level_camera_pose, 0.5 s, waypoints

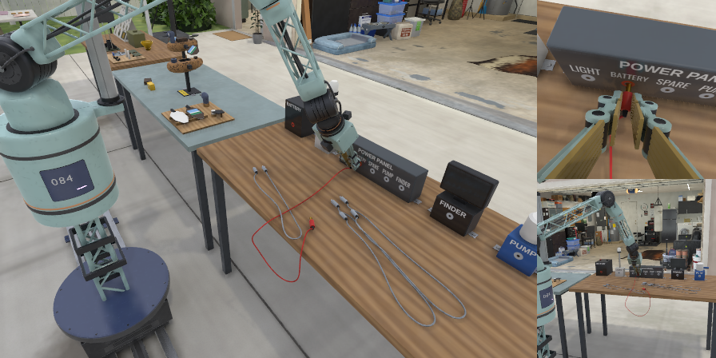R 316 677 1077, 47 81 35, 59 1 -81, 14. Base. Camera 742, 0 57 82, 100 0 0
R579669519547581535559501419014 B500500500

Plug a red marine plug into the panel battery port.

R584669523549580535559500419000
